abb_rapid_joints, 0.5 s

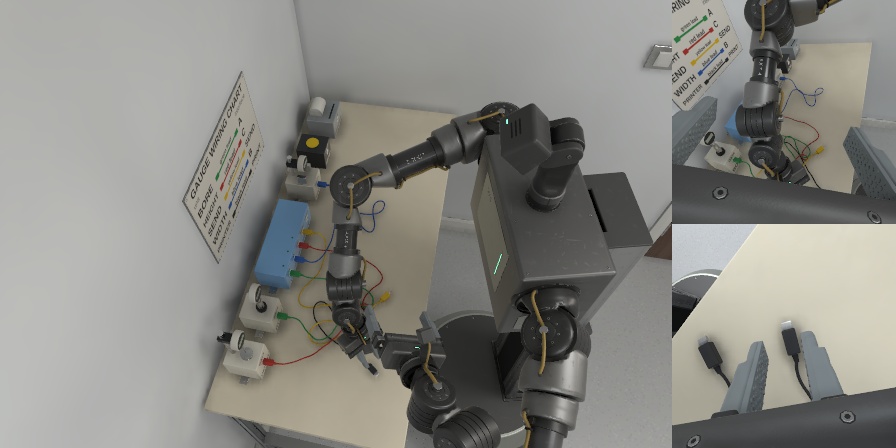R joints 85 -11 -123 78 -36 16 -122, 419 132 898, -24 35 -91, 82 58 0, 30. L joints 57 71 -17 143 -48 28 -101, 359 191 1330, 17 -92 -36, -91 0 -43, 110. Torso joints 848. Base. Camera 415 605 2345, 5 -53 -85, -100 4 -8
T_ROB_R: MoveAbsJ [84.9,-10.7,-123.4,77.5,-36.1,15.6,-121.7], vmax, fine, tool0;
T_ROB_R: g_MoveTo 29.9;
T_ROB_L: MoveAbsJ [56.7,70.6,-16.9,142.8,-48.4,28.0,-100.5], vmax, fine, tool0;
T_ROB_L: g_MoveTo 110.0;
Set_torso [847.9];
Set_base [0.0,0.0,0.0];

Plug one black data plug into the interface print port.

T_ROB_R: MoveAbsJ [76.7,-12.6,-123.4,66.7,-38.7,16.5,-132.5], vmax, fine, tool0;
T_ROB_L: MoveAbsJ [56.6,70.6,-16.9,142.9,-48.4,27.9,-100.5], vmax, fine, tool0;
